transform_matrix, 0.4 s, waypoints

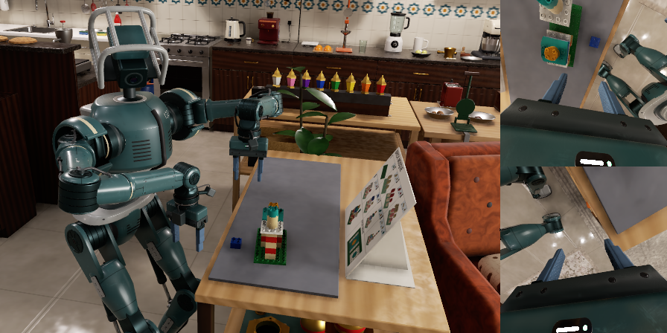R 354 -129 86, 0 0 -100, 100 0 0, 75. L 408 99 222, 1 -1 -100, -90 -44 0, 60. Base. Camera 1086 -1015 811, -48 79 -39, 85 53 3
right matrix: 0.004 1.000 0.004 0.354 1.000 -0.004 0.004 -0.129 0.004 0.004 -1.000 0.086; gripper: 0.075
left matrix: 0.441 -0.897 0.009 0.408 -0.897 -0.441 -0.008 0.099 0.011 -0.005 -1.000 0.222; gripper: 0.060
base: 0.000 0.000 0.000

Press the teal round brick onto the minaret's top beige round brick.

right matrix: 0.004 1.000 0.005 0.354 1.000 -0.004 0.001 -0.129 0.001 0.005 -1.000 0.086
left matrix: 0.445 -0.896 0.002 0.339 -0.895 -0.445 -0.006 0.132 0.007 0.001 -1.000 0.211
base: 0.000 -0.001 0.001
